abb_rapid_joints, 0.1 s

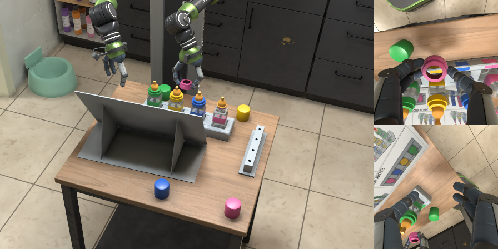R joints -2 1 91 27 -61 135, 522 -161 162, 0 0 -100, -76 -65 -1, 65, tips 0 -42 145, 12 41 147, -12 40 147. L joints -30 -3 86 -42 -80 -74, 451 92 107, 17 -7 -98, 43 90 1, 41, tips 0 28 145, 12 -29 146, -12 -30 147. Torso joints 844. Base. Camera 1981 179 1299, -74 -4 -68, -9 99 4
T_ROB_R: MoveAbsJ [-2.0,0.7,91.2,27.4,-61.2,134.8], vmax, fine, tool0;
T_ROB_R: g_MoveTo 65.0;
T_ROB_R: Set_thumb [0.0,-41.6,145.1];
T_ROB_R: Set_index [11.5,40.6,146.8];
T_ROB_R: Set_middle [-11.5,40.4,146.5];
T_ROB_L: MoveAbsJ [-30.4,-3.5,85.8,-42.2,-79.5,-74.1], vmax, fine, tool0;
T_ROB_L: g_MoveTo 41.0;
T_ROB_L: Set_thumb [0.0,28.3,144.6];
T_ROB_L: Set_index [11.5,-29.4,146.4];
T_ROB_L: Set_middle [-11.5,-30.2,146.5];
Set_torso [844.1];
Set_base [0.0,0.0,0.0];

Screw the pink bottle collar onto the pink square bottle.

T_ROB_R: g_MoveTo 65.2;
T_ROB_R: Set_thumb [0.0,-41.9,145.2];
T_ROB_R: Set_index [11.5,41.0,146.9];
T_ROB_R: Set_middle [-11.5,40.8,146.6];
T_ROB_L: MoveAbsJ [-29.8,-3.2,88.9,-39.0,-88.2,-59.1], vmax, fine, tool0;
T_ROB_L: g_MoveTo 26.5;
T_ROB_L: Set_thumb [0.0,4.3,135.9];
T_ROB_L: Set_index [11.5,-9.9,140.5];
T_ROB_L: Set_middle [-11.5,-9.8,140.7];
